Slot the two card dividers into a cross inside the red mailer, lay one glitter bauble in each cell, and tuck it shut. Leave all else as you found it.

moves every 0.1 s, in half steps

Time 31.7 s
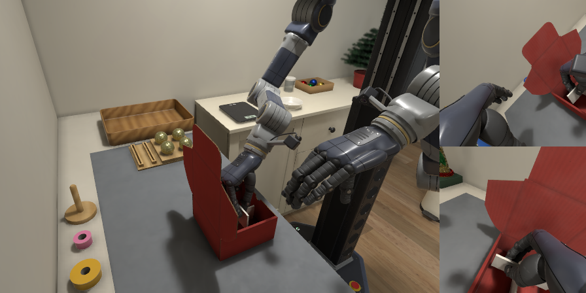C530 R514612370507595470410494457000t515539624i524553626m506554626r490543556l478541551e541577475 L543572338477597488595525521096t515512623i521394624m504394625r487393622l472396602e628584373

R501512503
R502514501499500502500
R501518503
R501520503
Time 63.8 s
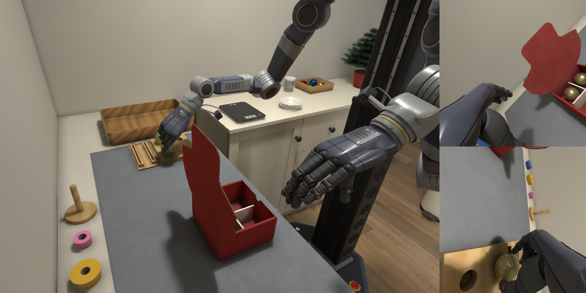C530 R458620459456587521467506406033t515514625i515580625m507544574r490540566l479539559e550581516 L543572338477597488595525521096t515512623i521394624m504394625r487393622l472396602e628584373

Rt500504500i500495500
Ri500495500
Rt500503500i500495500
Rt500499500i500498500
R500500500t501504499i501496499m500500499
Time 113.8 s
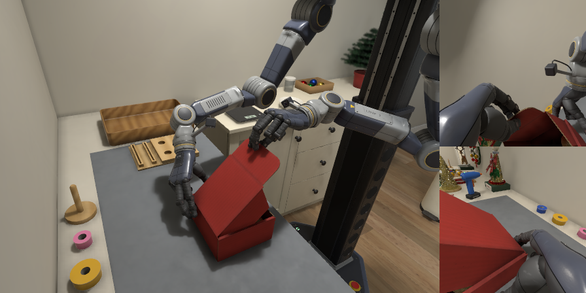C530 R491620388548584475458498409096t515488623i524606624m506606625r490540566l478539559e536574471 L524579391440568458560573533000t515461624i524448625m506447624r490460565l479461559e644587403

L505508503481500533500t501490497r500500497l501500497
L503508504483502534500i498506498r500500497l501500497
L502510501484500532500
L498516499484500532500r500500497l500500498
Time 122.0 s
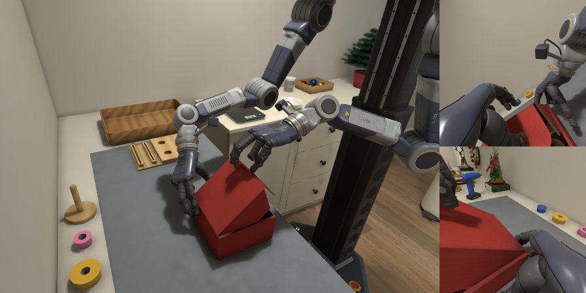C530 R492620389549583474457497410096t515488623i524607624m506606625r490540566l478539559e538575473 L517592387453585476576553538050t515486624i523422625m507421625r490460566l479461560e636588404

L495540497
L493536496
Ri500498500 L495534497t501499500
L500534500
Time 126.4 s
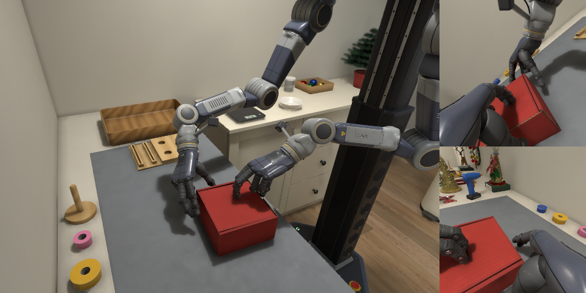C530 R492620389549583474457497410096t515488623i524606624m506606625r490540566l478539559e538575473 L523615390471595488587531538069t515495625i523411625m507410626r490460567l479461560e639588406

R484478519500508500500 L502470501
R470456539500512500500 L504438497m499504499
R477438551500508500500 L509424478m500500499
R492428556 L518430455
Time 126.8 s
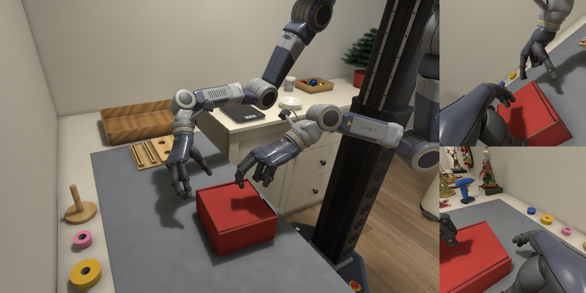C530 R487610397547584471451497413096t515488623i524606624m506606625r490540566l478539559e539577477 L524603386472595488587531538068t515495625i523411625m506413625r490460567l479461560e636588405

R501426561 L526446433m500498500
R509430564500500500500 L529460418
R519438570 L532466413
R526446573 L530468417
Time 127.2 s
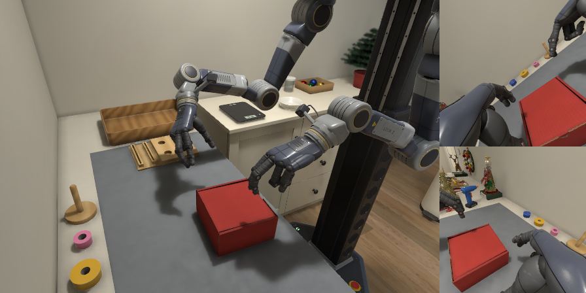C530 R490596412546584471451497413096t515488623i524606624m506606625r490540566l478539559e541579482 L531594368472595488587530538068t515495625i523411625m506412625r490460567l479461560e635588406

R526458564 L525474430
R521470548 L519480447
R512484526 L511488472
R505494509 L504496491
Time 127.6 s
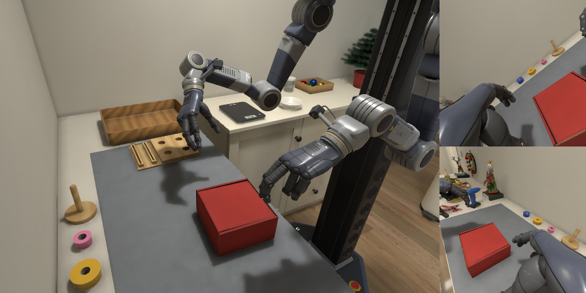C530 R493590420546584471451497413096t515488623i524606624m506606625r490540566l478539559e544582486 L534590359472595488587531538068t515495625i523411625m506412625r490460567l479461560e631589405

hold
hold
hold
hold
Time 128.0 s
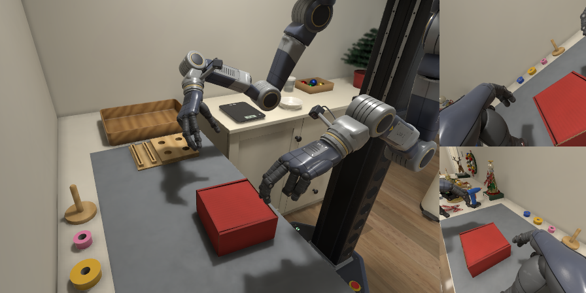C530 R493590420547584471451497413096t515488623i524606624m506606625r490540566l478539559e544581486 L534590359472595488587530538068t515495625i523411625m506412625r490460567l479461560e631589405

hold
hold
hold
hold
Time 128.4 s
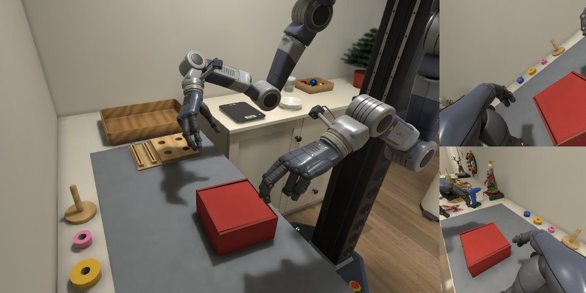C530 R493590420547584471451497413096t515488623i524606624m506606625r490540566l478539559e544581486 L534591359472595488587531538068t515495625i523411625m506412625r490460567l479461560e631589405

hold
hold
hold
hold
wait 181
done
